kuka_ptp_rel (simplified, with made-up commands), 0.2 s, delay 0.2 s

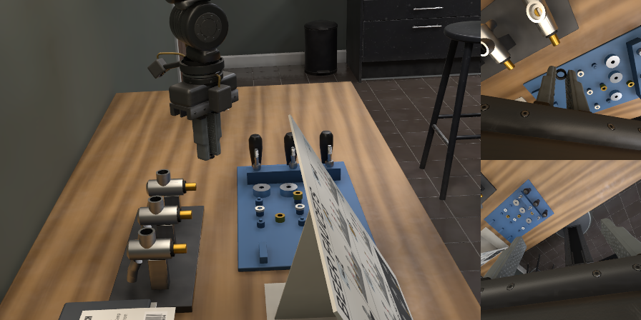R joints 150 -9 -131 96 -29 53 -157, 456 20 511, 0 0 -100, 0 -100 0, 110. L joints 81 52 -102 95 -72 -7 113, 490 400 144, -1 -1 -100, -34 -94 1, 16. Torso joints 908. Camera 67 1291 552, 35 -85 -40, -93 -36 -5

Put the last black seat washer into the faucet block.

L: PTP_REL {A1 -0.11, A2 -2.83, A3 -0.34, A4 -7.51, A5 0.51, A6 2.06, A7 -4.29}
L: GRIP(9.9)
